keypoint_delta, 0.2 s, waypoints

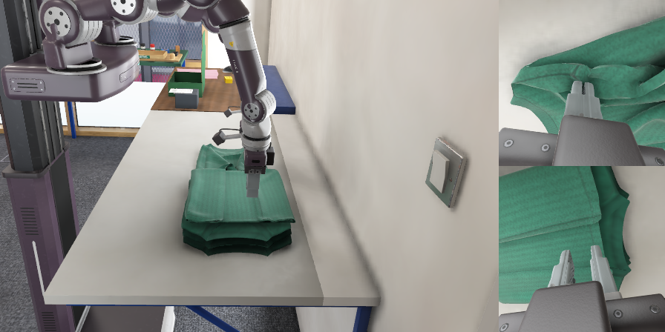R 30 487 937, -1 99 11, 4 11 -99, 24. L 28 591 1453, 0 100 0, -40 0 -92, 2. Base. Camera 632, 2 41 91, 100 -5 0

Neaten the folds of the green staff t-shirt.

R500500500 L501505500492500479510500521 B500500500
